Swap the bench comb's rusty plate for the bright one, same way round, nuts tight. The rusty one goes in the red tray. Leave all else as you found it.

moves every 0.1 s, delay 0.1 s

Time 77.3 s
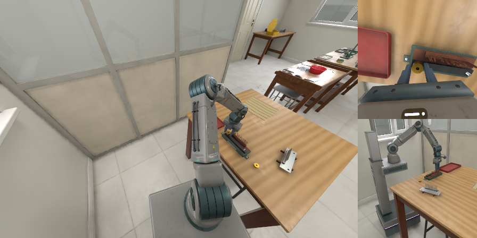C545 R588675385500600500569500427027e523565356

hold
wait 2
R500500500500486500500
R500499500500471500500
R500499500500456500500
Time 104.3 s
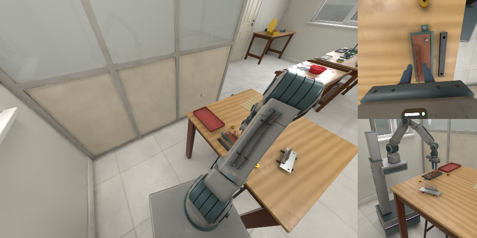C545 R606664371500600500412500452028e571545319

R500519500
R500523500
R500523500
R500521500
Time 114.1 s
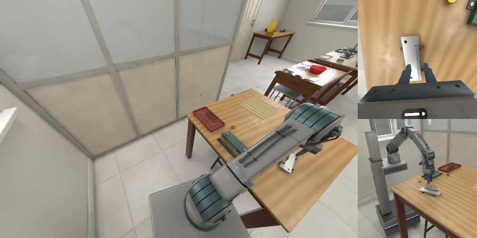C545 R669664340500600500429500571033e596566313

hold
hold
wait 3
R499506501
R499513501
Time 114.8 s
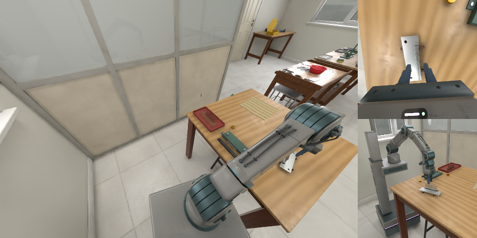C545 R669664340500600500429500571033e596566313

R499521501
R500524500
R500526500
R500524500
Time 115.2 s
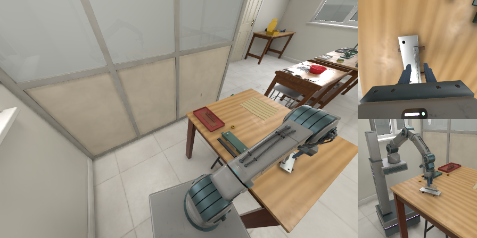C545 R669673340500600500429500571033e598571314

R500519500
R500513500
R500506500
hold
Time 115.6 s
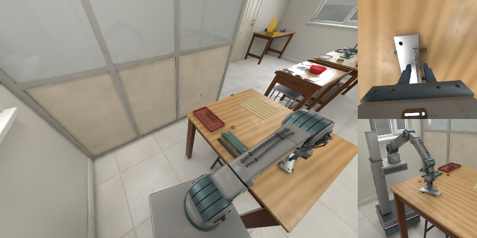C545 R669680341500600500429500571033e600574315

hold
R500500500500499500467
hold
R500500500500500500500
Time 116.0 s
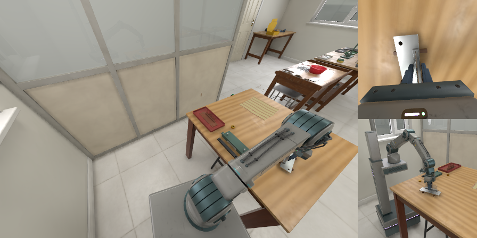C545 R669681341500600500429500570013e600575315

hold
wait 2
R499492500
R499483500
R499467501500501499500
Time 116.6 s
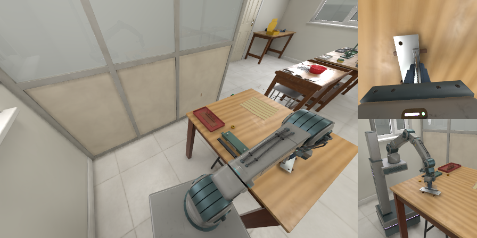C545 R669679340499600500429499570014e599574314

R495456503500505499500e487474495
R478461512500518499500
R460477522500533499500
R446491530499542500500
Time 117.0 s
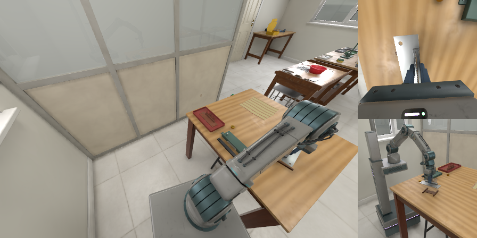C545 R663666344500600500442500581014e594565314

R443495532499546500500
R442497531499548500500
R441498531500548500500
R441498531500548500500
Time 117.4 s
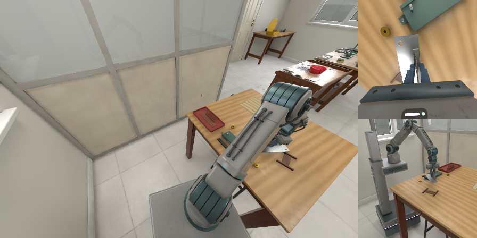C545 R640665357500600500504500600014e578555325

R442498530499548500500
R444497530499546499500
R446499529499544499500
R455500524499537500500
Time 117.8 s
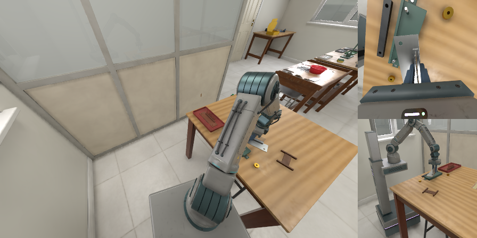C545 R614665371501600500571499571014e554550337

R466502517499528500500
R481507510500517500500
R491510505500508500500
R498507501
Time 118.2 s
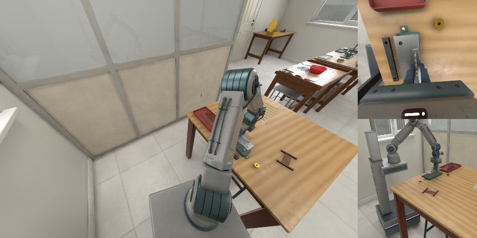C545 R604668376500600500588500548014e547552342

hold
R500498499
hold
hold
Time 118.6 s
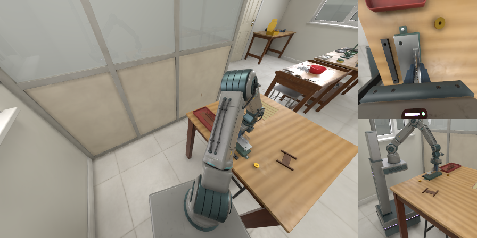C545 R604669376500600500588500548014e547552342

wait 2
R499500499
R499502499
R499504499
R500504499
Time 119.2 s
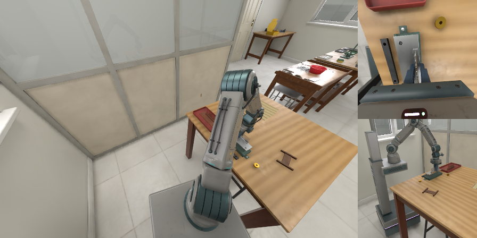C545 R604670376500600500588500548014e548553342

R500505499
R500506499
R500507500
R500506500
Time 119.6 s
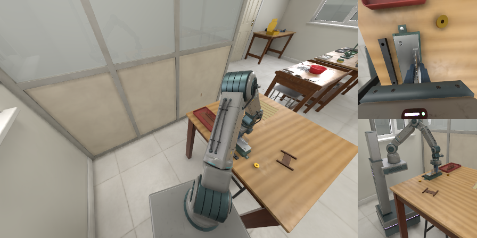C545 R604673376500600500588500548014e548554343

R499503500
hold
hold
hold
